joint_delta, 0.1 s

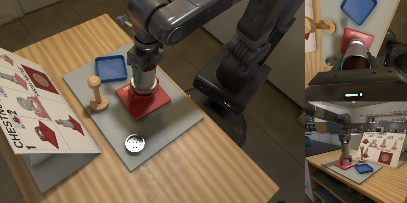R joints 15 20 81 0 79 -110, 473 -182 149, 0 0 -100, -100 -8 0, 66. Torso joints 391. Camera 823 81 700, -44 -28 -85, -63 78 7

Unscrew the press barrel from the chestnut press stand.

R501500500500500374490
